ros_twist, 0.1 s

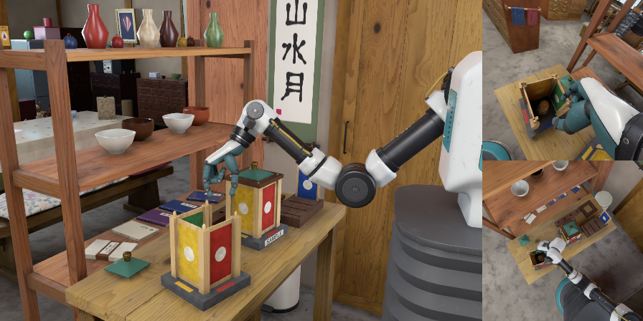R 574 -126 250, -16 25 -95, 95 30 -8, 26, tips 15 19 124, 16 75 126, 6 44 74, -10 41 65, -21 39 59. Base. Camera 196 871 640, 30 -91 -27, -95 -31 1

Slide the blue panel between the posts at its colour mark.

twist: {linear: {x: -0.035, y: -0.164, z: 0.021}, angular: {x: 0.13, y: -0.06, z: -0.71}}
gripper: {position: 0.025}
thumb: {thumb_x: 0.000, thumb_y: 0.000, thumb_z: 0.000}
index: {index_x: 0.000, index_y: 0.000, index_z: 0.000}
middle: {middle_x: 0.000, middle_y: 0.000, middle_z: 0.000}
ring: {ring_x: 0.000, ring_y: 0.000, ring_z: 0.000}
little: {little_x: 0.000, little_y: 0.000, little_z: 0.000}
cmd_vel: {linear: {x: 0.000, y: 0.000}, angular: {z: 0.00}}
